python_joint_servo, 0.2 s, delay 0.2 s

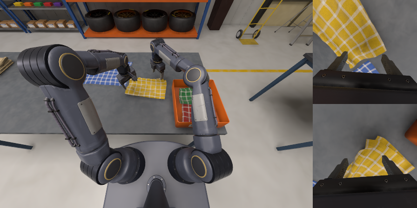R joints -12 72 32 34 -50 87 -95, 654 -9 897, 6 0 -100, -80 -60 -4, 88. L joints -20 35 -18 90 -13 47 55, 552 183 906, 20 -1 -98, -67 73 -15, 88. Torso joints 452. Base. Head 0 58. Camera 43 0 1451, 53 0 -85, 0 -100 0
right.servo_j([-0.214, 1.252, 0.565, 0.599, -0.881, 1.510, -1.657])
right.gripper.move(0.088)
left.servo_j([-0.352, 0.607, -0.323, 1.565, -0.229, 0.828, 0.960])
left.gripper.move(0.088)
torso.move(0.452)
base.move(0.000, 0.000, 0.000)
head.move(-0.001, 1.012)

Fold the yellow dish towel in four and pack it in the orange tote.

right.servo_j([-0.256, 1.280, 0.575, 0.570, -0.903, 1.507, -1.865])
left.servo_j([-0.406, 0.549, -0.298, 1.704, -0.330, 0.713, 0.851])
head.move(0.000, 1.011)
